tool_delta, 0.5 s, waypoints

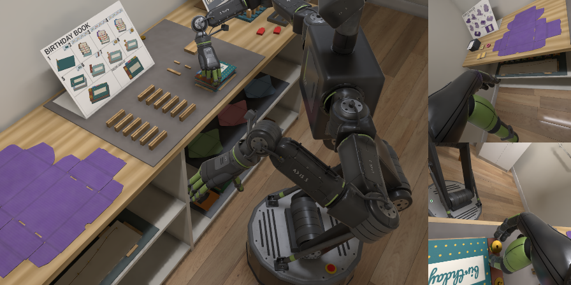R -23 1133 1424, -1 100 -1, 37 0 -93, 33, tips 15 23 124, 24 71 125, 6 71 126, -10 40 66, -21 40 59. L -8 891 680, 0 100 0, 100 0 4, 96, tips 15 12 123, 21 -106 124, 4 -106 125, -13 -107 122, -28 -104 102. Base. Camera 1990, -1 73 69, 100 2 0

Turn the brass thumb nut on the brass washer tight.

R500500501500501366501t500499500i500500500m500500500r500500500l500500500 L500500500500499501500 B500500500
